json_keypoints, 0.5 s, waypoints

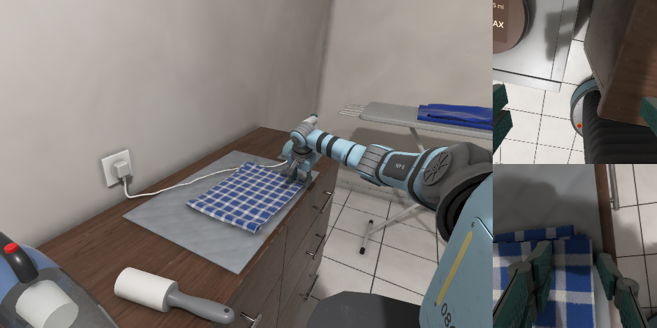R 308 -715 33, 1 -44 -90, -94 31 -16, 45. L 553 212 110, 0 0 -100, 0 -100 0, 120. Camera 229 183 512, 27 -86 -43, -95 -31 2
{"right": {"points": [306.7, -662.2, 141.0, 338.3, -724.7, 38.2, 276.9, -704.5, 27.9]}, "left": {"points": [553.5, 212.1, 230.2, 553.2, 142.2, 110.2, 553.3, 282.2, 110.3]}}

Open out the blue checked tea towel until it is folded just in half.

{"right": {"points": [321.3, -667.8, 140.6, 352.8, -730.2, 37.7, 291.4, -709.9, 27.4]}, "left": {"points": [553.6, 211.7, 230.2, 553.4, 141.8, 110.1, 553.5, 281.8, 110.2]}}
